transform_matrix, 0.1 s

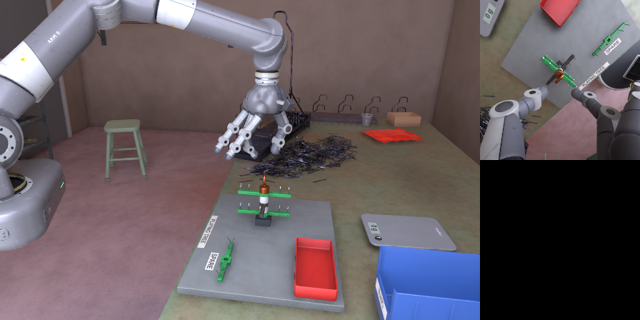R 668 152 245, 0 0 -100, -96 -28 0, 44, tips 0 -35 176, 30 125 157, 0 32 178, -30 125 157. Base. Camera 384 -762 574, 22 91 -36, 97 -23 1
matrix: 0.283 -0.959 -0.002 0.668 -0.959 -0.283 -0.001 0.152 0.000 0.002 -1.000 0.245; gripper: 0.044; thumb: 0.000 -0.035 0.176; index: 0.030 0.125 0.157; middle: 0.000 0.032 0.178; ring: -0.030 0.125 0.157
base: 0.000 0.000 0.000

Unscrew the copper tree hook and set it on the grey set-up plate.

matrix: 0.284 -0.959 -0.001 0.668 -0.959 -0.284 0.000 0.151 0.000 0.001 -1.000 0.235; thumb: 0.000 -0.034 0.176; index: 0.030 0.124 0.157; ring: -0.030 0.124 0.157
